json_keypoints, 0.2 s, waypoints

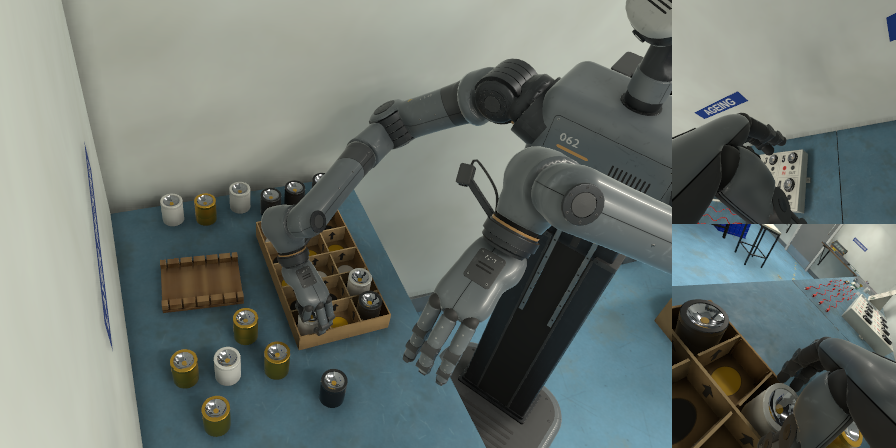R 438 -355 69, 1 0 -100, 28 96 0, 60, tips 16 8 124, 27 85 125, 6 85 125, -13 41 60. L 619 -20 535, 0 0 -100, -100 0 0, 96, tips 17 13 122, 29 -106 123, 6 -107 125, -18 -107 121. Base. Camera 1102 118 1186, -58 -39 -71, -63 77 9
{"right": {"points": [436.7, -354.1, 189.4, 426.9, -393.2, 69.4, 449.1, -315.9, 69.3], "thumb": [16.4, 7.7, 123.8], "index": [27.0, 84.6, 125.1], "middle": [5.6, 84.6, 124.9], "ring": [-13.3, 41.0, 59.8]}, "left": {"points": [619.1, -19.8, 654.8, 561.1, -19.8, 534.8, 677.1, -19.7, 534.7], "thumb": [16.9, 12.6, 122.0], "index": [29.1, -106.0, 123.5], "middle": [5.6, -106.9, 124.6], "ring": [-18.0, -107.0, 121.0]}, "base": [0.0, 0.0, 0.000]}

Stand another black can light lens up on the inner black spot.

{"right": {"points": [436.9, -354.3, 190.2, 426.7, -394.8, 70.2, 449.7, -314.6, 70.1], "thumb": [16.4, 6.7, 123.7], "index": [27.5, 86.4, 125.0], "middle": [5.6, 85.4, 124.8], "ring": [-13.3, 40.4, 65.3]}, "left": {"points": [619.0, -19.7, 654.8, 561.0, -19.7, 534.8, 677.0, -19.7, 534.8]}}
